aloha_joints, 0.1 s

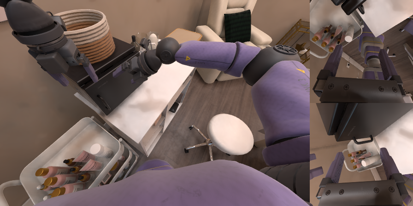R joints 92 37 -90 102 -85 36 -125, 415 38 233, 24 75 -61, 21 -66 -72, 68. L joints 110 46 -83 102 104 -104 58, 360 150 297, 0 0 -100, 0 -100 0, 68. Torso joints 341. Camera 117 -13 495, 54 -10 -83, -19 -98 0
[1.916, 0.806, -1.452, 1.778, 1.808, -1.824, 1.014, 1.00, 1.599, 0.647, -1.573, 1.785, -1.480, 0.636, -2.181, 0.99, 0.341]

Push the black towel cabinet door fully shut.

[1.917, 0.806, -1.452, 1.777, 1.807, -1.824, 1.014, 1.00, 1.607, 0.683, -1.548, 1.789, -1.429, 0.670, -2.228, 0.99, 0.341]
